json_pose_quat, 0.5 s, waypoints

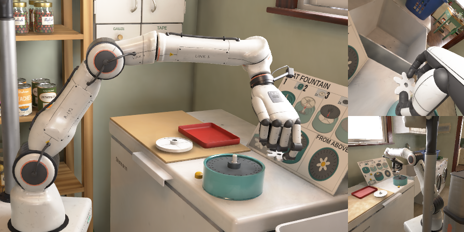R 724 -16 105, 1 1 -100, 38 -92 0, 24, tips 23 35 155, 24 98 157, 9 64 89, -14 61 79, -31 59 72. Base. Camera 441 -1341 596, 0 96 -28, 100 2 4
{"arm": {"position": [0.724, -0.016, 0.105], "rotation": [0.003, -0.981, -0.194, -0.004], "gripper": 0.024, "thumb": [0.023, 0.035, 0.155], "index": [0.024, 0.098, 0.157], "middle": [0.009, 0.064, 0.089], "ring": [-0.014, 0.061, 0.079], "little": [-0.031, 0.059, 0.072]}, "base": [0.000, 0.000, 0.000]}

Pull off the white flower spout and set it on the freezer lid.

{"arm": {"position": [0.771, -0.023, 0.023], "rotation": [-0.002, -0.987, -0.160, -0.012], "gripper": 0.009, "thumb": [0.024, 0.044, 0.152], "index": [0.025, 0.090, 0.154], "little": [-0.030, 0.059, 0.072]}}
